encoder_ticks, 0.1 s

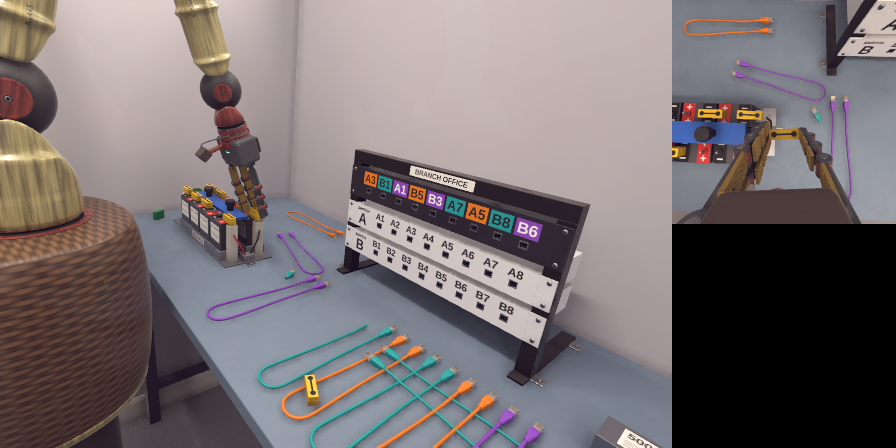R joints 5 13 9 139 24 0 -23, 466 -37 160, 31 -3 -95, -10 -100 0, 46. Torso joints 316. Base. Camera -89 -748 440, 73 60 -33, 65 -75 9
2104,2200,2146,3632,2317,2050,1787,46,316,0,0,2048

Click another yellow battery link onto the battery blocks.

2086,2255,2046,3688,2337,2037,1787,33,316,0,0,2048
